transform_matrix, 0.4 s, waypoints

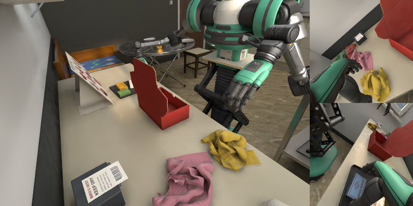R 366 -365 847, -1 -1 -100, 18 98 -1, 90, tips 15 -6 124, 21 100 126, 4 100 125, -12 100 122, -28 100 104. L 392 319 993, 0 -1 -100, -100 5 0, 78, tips 15 0 124, 21 -93 125, 4 -93 125, -13 -94 121, -27 -95 107. Base. Camera 857 562 1298, -42 -73 -54, -84 54 -8
right matrix: -0.984 0.176 -0.007 0.366 0.176 0.984 -0.005 -0.365 0.006 -0.006 -1.000 0.847; gripper: 0.090; thumb: 0.015 -0.006 0.124; index: 0.021 0.100 0.126; middle: 0.004 0.100 0.125; ring: -0.012 0.100 0.122; little: -0.028 0.100 0.104
left matrix: -0.052 -0.999 0.005 0.392 -0.999 0.052 -0.006 0.319 0.006 -0.005 -1.000 0.993; gripper: 0.078; thumb: 0.015 0.000 0.124; index: 0.021 -0.093 0.125; middle: 0.004 -0.093 0.125; ring: -0.013 -0.094 0.121; little: -0.027 -0.095 0.107
base: 0.000 0.000 0.000

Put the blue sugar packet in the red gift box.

right matrix: -0.984 0.181 -0.004 0.366 0.181 0.984 -0.007 -0.365 0.003 -0.008 -1.000 0.819; index: 0.021 0.099 0.126; little: -0.028 0.101 0.105
left matrix: -0.052 -0.999 0.004 0.392 -0.999 0.052 -0.006 0.319 0.006 -0.005 -1.000 0.993; thumb: 0.015 -0.001 0.124; index: 0.021 -0.094 0.125; middle: 0.004 -0.094 0.125; ring: -0.012 -0.094 0.121
